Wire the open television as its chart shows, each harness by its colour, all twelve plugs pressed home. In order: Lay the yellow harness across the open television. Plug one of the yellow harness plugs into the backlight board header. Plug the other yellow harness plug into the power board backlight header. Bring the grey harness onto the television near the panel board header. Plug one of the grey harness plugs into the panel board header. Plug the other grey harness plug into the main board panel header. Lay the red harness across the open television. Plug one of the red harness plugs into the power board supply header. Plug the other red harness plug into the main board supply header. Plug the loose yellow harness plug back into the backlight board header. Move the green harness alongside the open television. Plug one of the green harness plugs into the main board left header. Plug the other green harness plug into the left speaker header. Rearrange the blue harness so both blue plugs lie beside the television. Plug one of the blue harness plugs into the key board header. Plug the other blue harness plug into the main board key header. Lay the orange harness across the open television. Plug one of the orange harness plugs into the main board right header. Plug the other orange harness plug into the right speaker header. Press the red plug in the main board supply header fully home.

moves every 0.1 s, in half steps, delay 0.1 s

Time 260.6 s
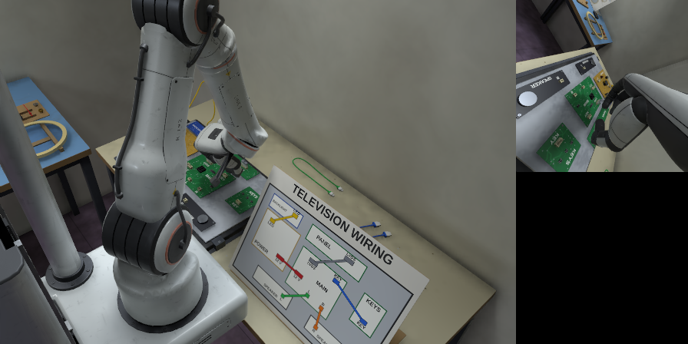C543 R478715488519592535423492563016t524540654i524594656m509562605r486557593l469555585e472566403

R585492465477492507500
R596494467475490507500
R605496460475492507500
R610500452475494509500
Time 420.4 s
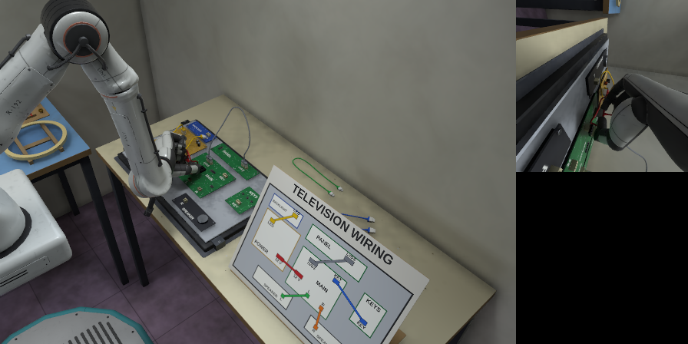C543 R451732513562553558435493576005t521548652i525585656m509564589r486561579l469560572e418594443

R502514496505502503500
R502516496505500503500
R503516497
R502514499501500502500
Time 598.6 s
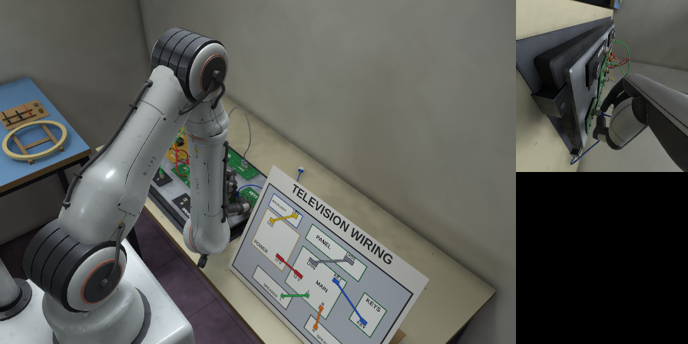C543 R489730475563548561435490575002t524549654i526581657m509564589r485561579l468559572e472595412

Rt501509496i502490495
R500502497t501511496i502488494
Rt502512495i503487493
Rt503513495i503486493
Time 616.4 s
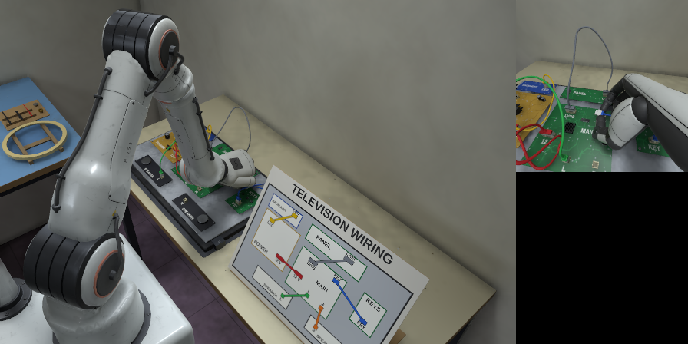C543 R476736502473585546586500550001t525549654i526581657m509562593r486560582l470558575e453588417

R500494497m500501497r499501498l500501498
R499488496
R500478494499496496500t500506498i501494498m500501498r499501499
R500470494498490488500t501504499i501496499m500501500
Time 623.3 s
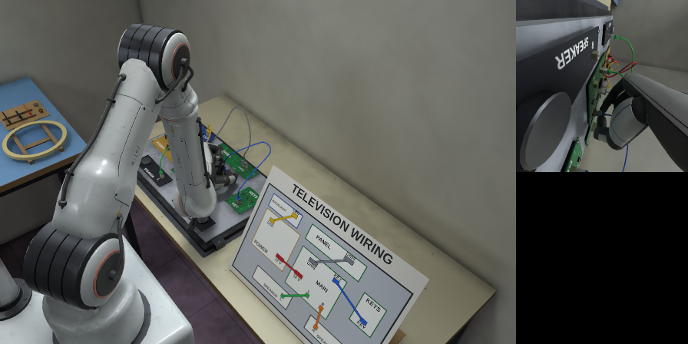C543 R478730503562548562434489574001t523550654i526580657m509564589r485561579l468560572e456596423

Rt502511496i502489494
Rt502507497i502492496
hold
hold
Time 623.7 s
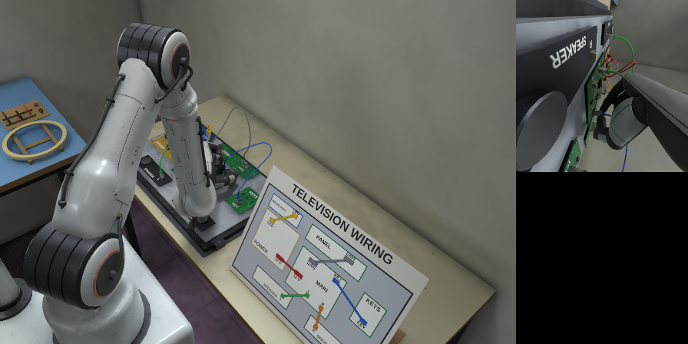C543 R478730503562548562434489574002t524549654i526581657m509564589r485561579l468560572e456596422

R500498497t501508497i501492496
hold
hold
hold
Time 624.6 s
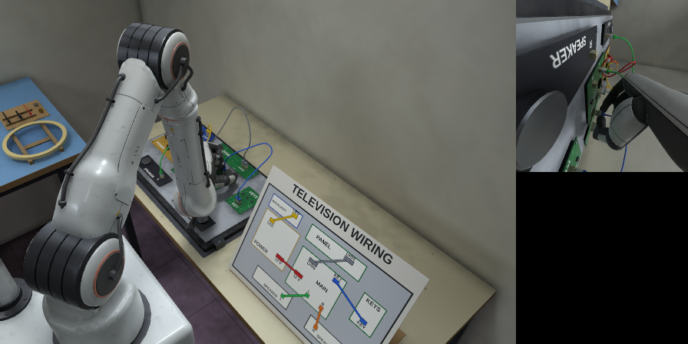C543 R478730503562548563434488574002t524549654i526580657m509564589r485561579l468560572e456597423

R500504497501500502500
R500504497503500503500t502509497i502491496
R500504497t502511496i502490495
Rt502512496i502488494
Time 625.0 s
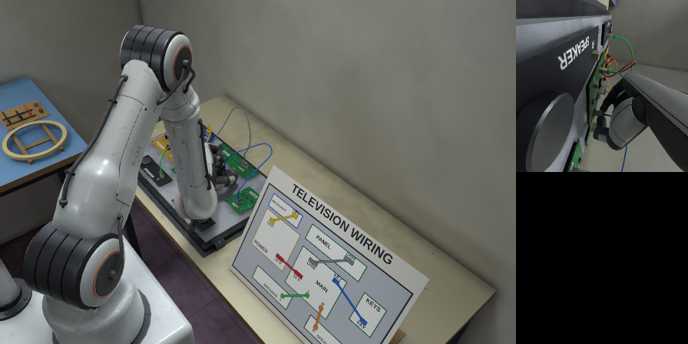C543 R478731503561548563434486574002t523549654i526581657m509564589r485561579l468560572e457598423

Rt502514495i502487493
Rt503515494i503485492
Rt504516493i503484491
Rt504519491i504481489m500499501
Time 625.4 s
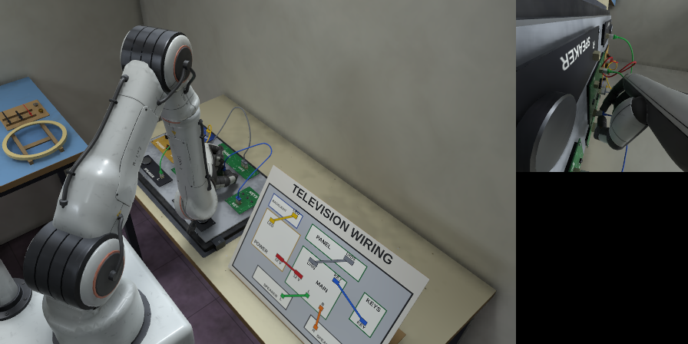C543 R478731503561548563434486574001t522550654i526580657m509564589r485561579l468560572e457598423

R502504496500500503500t506526487i506475484l501499501
R502506496501500507500t506527486i506474483
R502508496501500507500l501500500
R502510496499500508500
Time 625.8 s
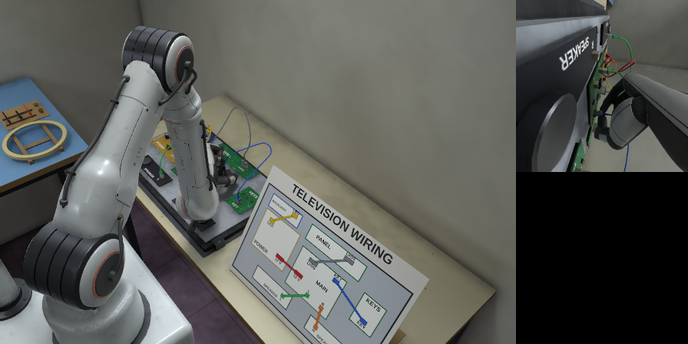C543 R478731503559550564434484574000t522551653i526580657m509563590r485561579l469559572e458598423

R502510496499500508500
R502510496499500508500
hold
R502510496
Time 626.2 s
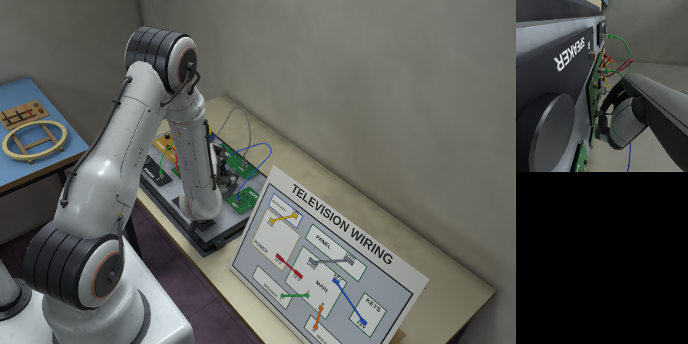C543 R478732503556553564435481574000t520552653i526581657m509563590r486561579l469560572e459598422

hold
hold
hold
R502510493
R502510493501502502500
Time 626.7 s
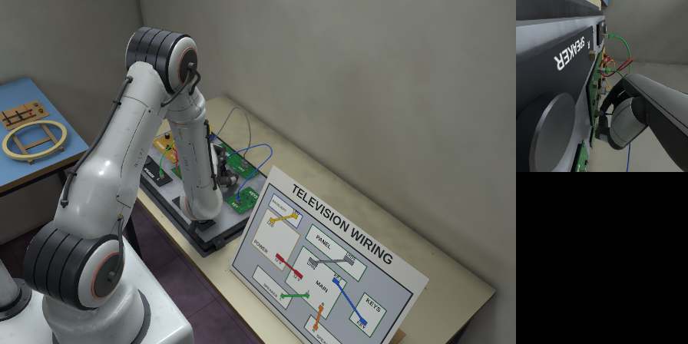C543 R478732503556553564435481573000t520552652i526581657m509563590r486561579l469560572e459598423

R502512490500502503500
R502514490500500503500
R504516492500500503500
R504516492500500503500
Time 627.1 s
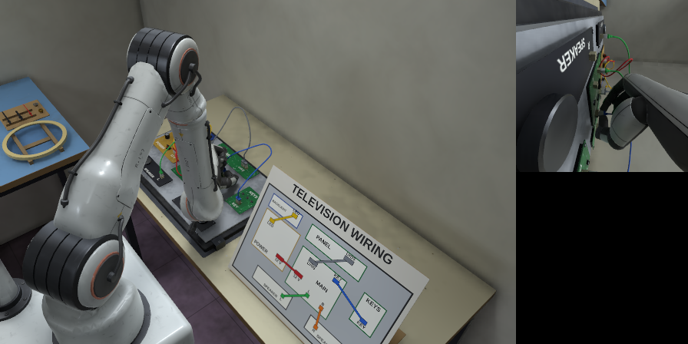C543 R478732503555554564436479573000t520552652i526581657m509563590r486561579l469560572e460599423

hold
hold
R502512493
hold
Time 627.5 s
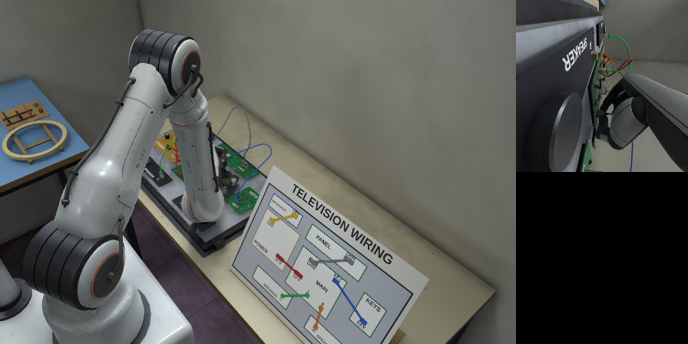C543 R478733503555554564436478573000t520552652i526581657m509563590r486561579l469560572e460599423

hold
R502508496t505517493i504481490
R500504497499500498500t501504499i501495498
R499500498496500495500t500499500i500501500
R500498497492500494500t500499500
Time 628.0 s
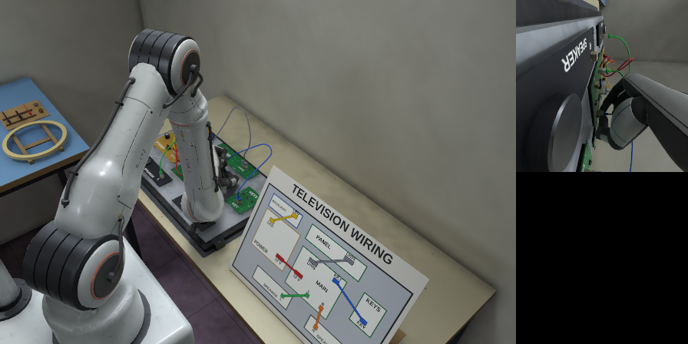C543 R478733503555554564436479573000t519552652i525581657m509563590r486561579l469560572e460599423

R502496499t501499499i500501499
R502494499t501498499i500501499
Rt501493500i499507499m500499504r500499502l500499502
Rt503492502i499508499m500499508r500500505l501496504
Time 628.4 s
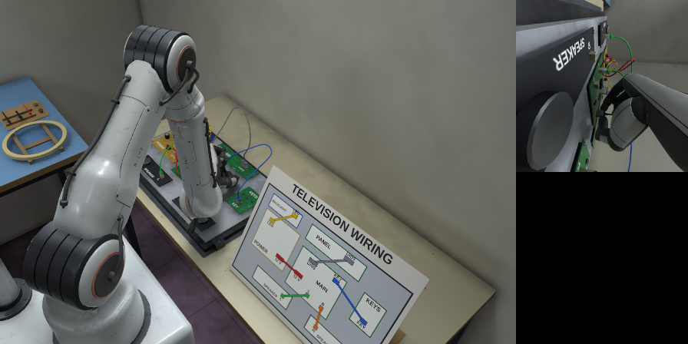C543 R478733503556555562435483574003t520549652i525584657m509563590r486561579l469560572e459597422

Rt503495503i499505500m500500508r500498506l500498506
Rt503500502i500501500m499500509r500497510l502497505
Ri500499500m499499508l501499507
Rm500500503r500498506l501499506
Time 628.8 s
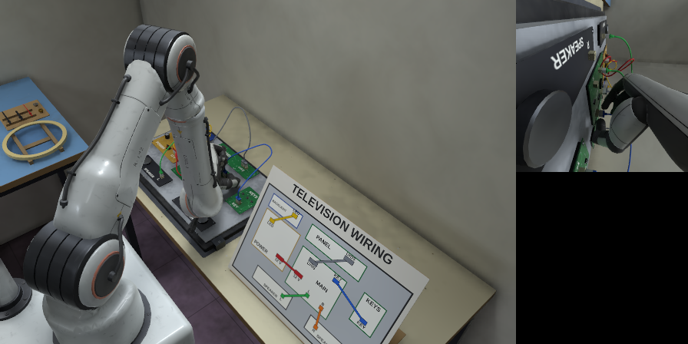C543 R478733503556555562435483574013t523542655i524591657m509563599r486559587l469556578e459597422

R497498497m500500503r500500503
R495496494t501500500r500500502
R491492486i500499500
R488484479
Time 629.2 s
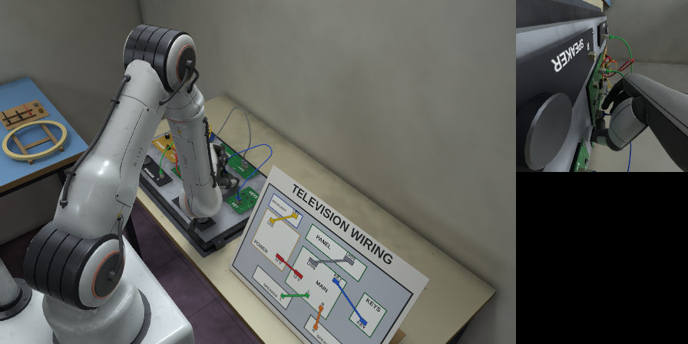C543 R478732503556555562435483574011t524544655i525591657m509562604r486557593l470555584e459597422

R488470471498500501500
R493454467497498503500
R503444466492496506500
R513438468488496513500
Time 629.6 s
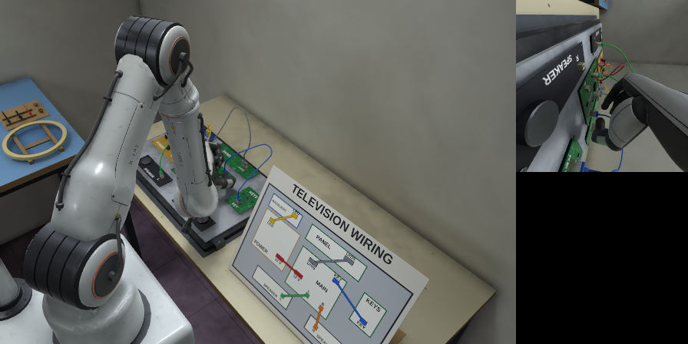C543 R475725496555557561434484574011t525544655i525590657m509562605r486557594l470555584e457586413

R520438470483494517500
R524444472479492518500
R527448473477492519500
R526448475479494518500
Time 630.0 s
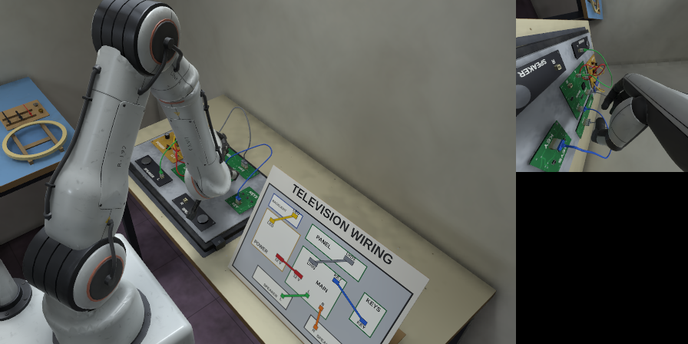C543 R479713490544571555432486572011t525544655i525590657m509562605r486557594l470555584e455572395

R525452477480494517500
R525454479482494515500
R527454480482496515500
R526454478479496515500
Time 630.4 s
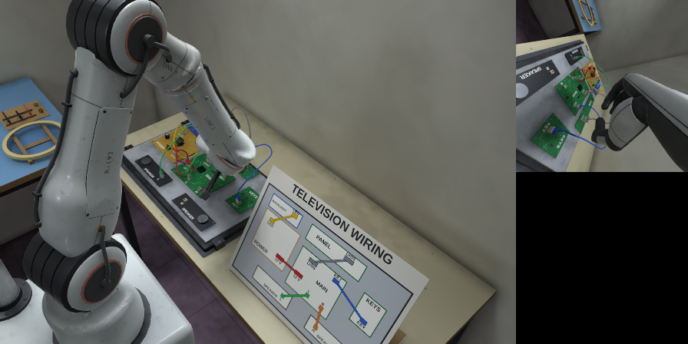C543 R483704485534581548430487571011t525544655i525590657m509562605r486557594l470555584e454568387

R526452478479494515500
R526452478480494517500
R526454478480494517500
R522464479482496513500
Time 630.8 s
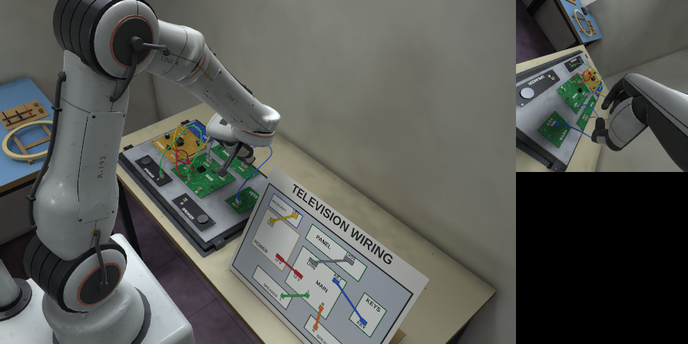C543 R488695480522590537429489569011t525544655i525590657m509562605r486557594l470555584e453565381

R516476484486498509500
hold
R502498496497500500500
hold
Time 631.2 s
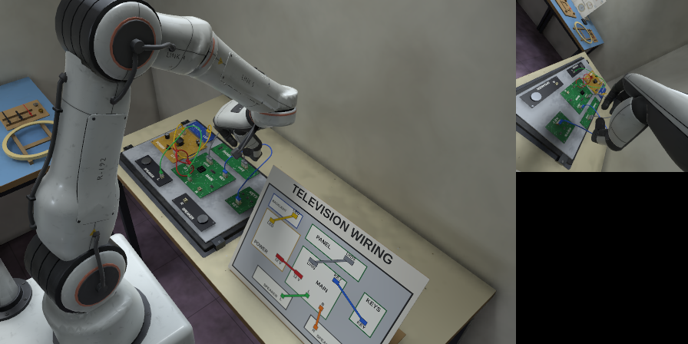C543 R491690476515595528428491569011t525544655i525590657m509562605r486557594l470555584e454565380

hold
B497498500
B487492500
B473484499
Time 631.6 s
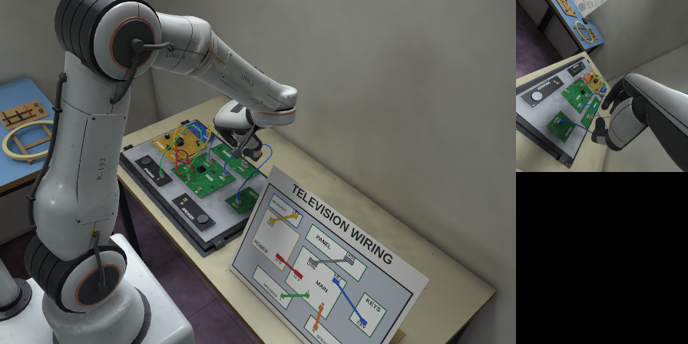C543 R491690476516595528428492569011t525544655i525590657m509562605r486557594l470555584e453565378

B463478499
B462476499
B468480499
B481488499
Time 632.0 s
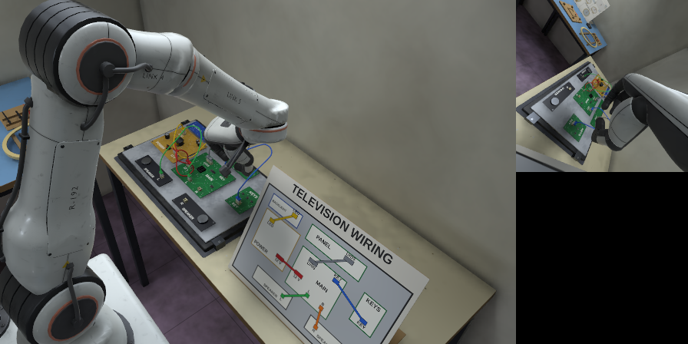C543 R485689458516595528428492569011t525544655i525590657m509562605r486557594l470555584e447565360

hold
hold
hold
hold
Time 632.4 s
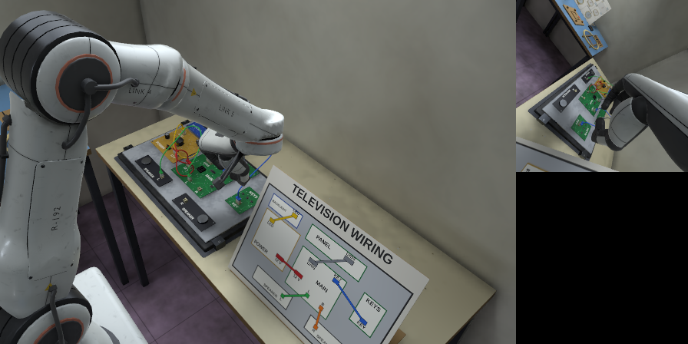C543 R484690455516595528428492569011t525544655i525590657m509562605r486557594l470555584e446565359

hold
hold
hold
hold
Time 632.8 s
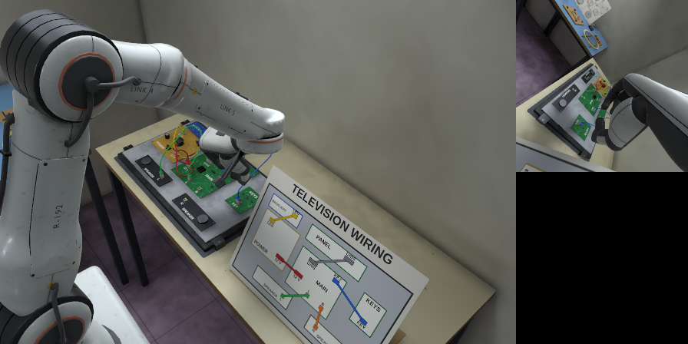C543 R484690455516595528428492569011t525544655i525590657m509562605r486557594l470555584e446565359

R509500511497500503500
R520500530495498504500
R536500548492498506500
R546498561489498509500
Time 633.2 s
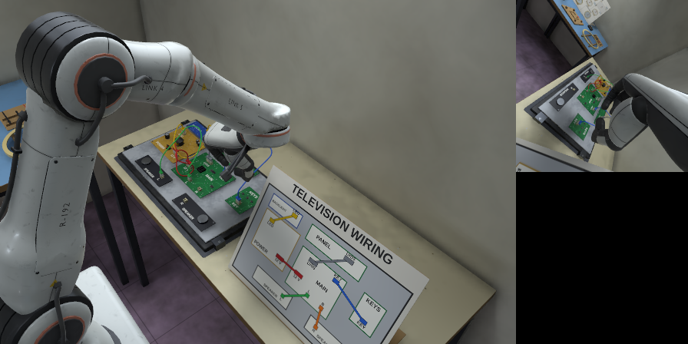C543 R487690459514596525428492569011t525544655i525590657m509562605r486557594l470555584e449567362

R554498567489498512500
R554500567489498512500
R552500561488500510500
R552502555489500509500
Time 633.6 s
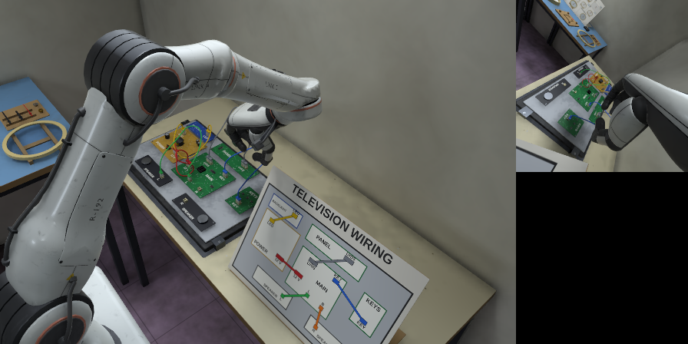C543 R499691475503599514428493568011t525544655i525590657m509562605r486557594l470555584e463582378

R555512534492498506500
R564526511492498506500
R574542485492498506500
R582556467492498506500
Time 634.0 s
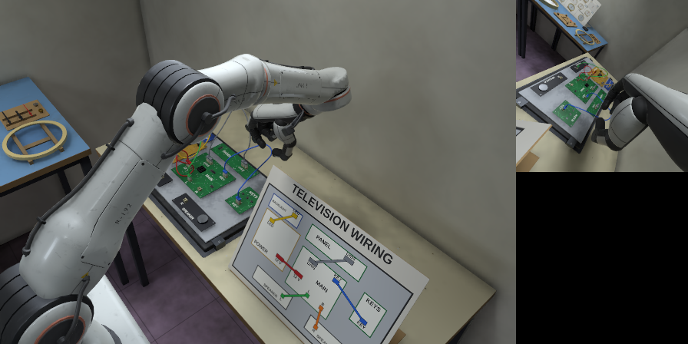C543 R513697478497600506427494568011t525544655i525590657m509562605r486557594l470555584e475599386

R583562456492498506500
R578564453492496506500
R567566449493496504500
R553566448494498502500
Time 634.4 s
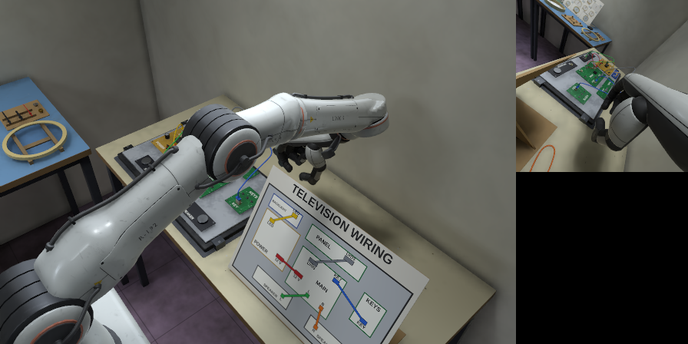C543 R530712468491600500425494566011t525544655i525590657m509562605r486557594l470555584e487620387

R537566445496498501500
R526572441496498501500
R512570446
R504568449498498501500
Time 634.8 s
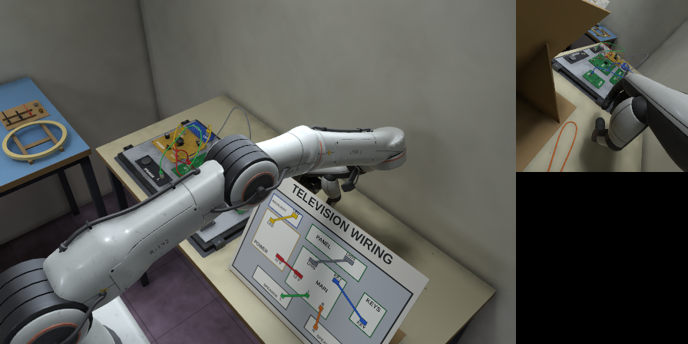C543 R536728456490599497424494565011t525544655i525590657m509562605r486557594l470555584e493629384

R495556460
R487546472499500498500
R486532483
R488520489
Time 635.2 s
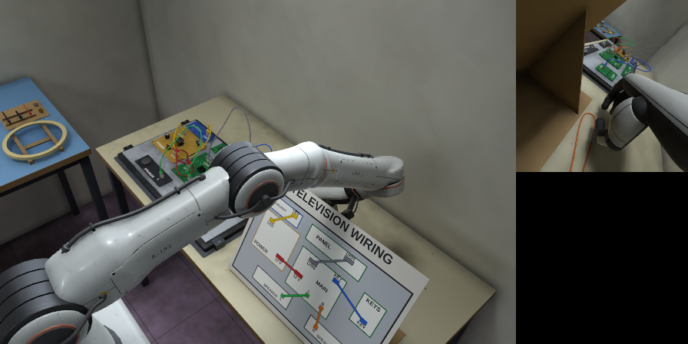C543 R534739449489599496424494565011t525544655i525590657m509562605r486557594l470555584e494630382

R493506495
hold
hold
hold
hold
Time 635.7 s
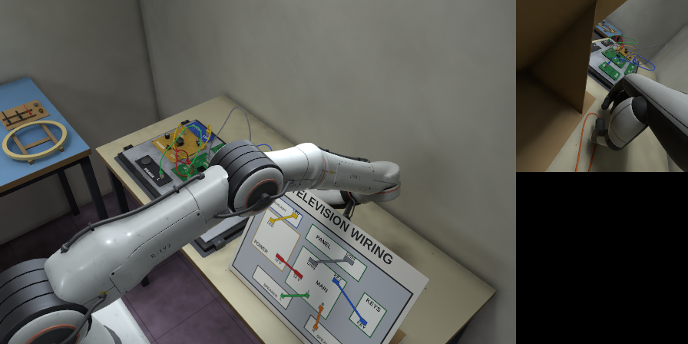C543 R533740449490599496424495565011t525544655i525590657m509562605r486557594l470555584e494629382

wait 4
R497500500500504500500
R497504503500510500500
R497506503500512500500
R498508501
